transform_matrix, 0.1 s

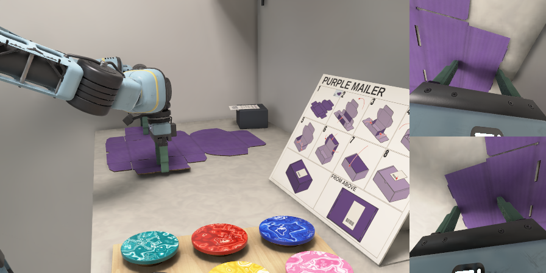R 495 25 20, -1 -9 -100, 10 99 -9, 85. L 540 482 21, 1 10 -100, 11 99 10, 86. Base. Camera 242 -1061 397, 32 91 -26, 94 -34 -4
right matrix: -0.995 0.102 -0.009 0.495 0.103 0.991 -0.090 0.025 0.000 -0.091 -0.996 0.020; gripper: 0.085
left matrix: -0.994 0.111 0.005 0.540 0.111 0.989 0.098 0.482 0.005 0.098 -0.995 0.021; gripper: 0.086
base: 0.000 0.000 0.000

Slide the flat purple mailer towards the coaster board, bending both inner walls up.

right matrix: -0.995 0.093 -0.016 0.496 0.095 0.990 -0.101 0.039 0.007 -0.102 -0.995 0.042; gripper: 0.084
left matrix: -0.993 0.118 0.010 0.540 0.119 0.988 0.103 0.469 0.003 0.104 -0.995 0.041; gripper: 0.084
